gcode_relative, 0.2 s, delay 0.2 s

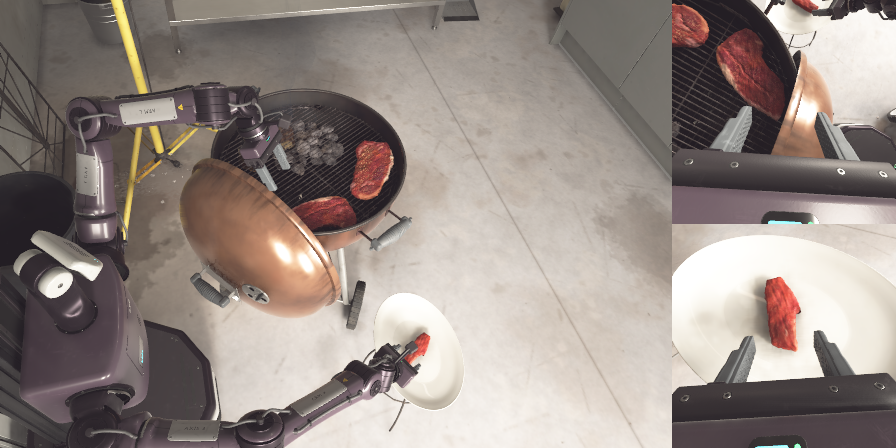R 799 -128 445, 62 33 -71, 47 -88 0, 64. L 516 262 848, 34 -32 -88, -58 -81 7, 70. Camera 361 -524 1788, 22 53 -82, 96 -27 9

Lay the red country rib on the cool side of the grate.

T1 G91 G1 X3.3 Y1.8 Z-6.7
T2 G91 G1 X0.0 Y-0.1 Z0.0
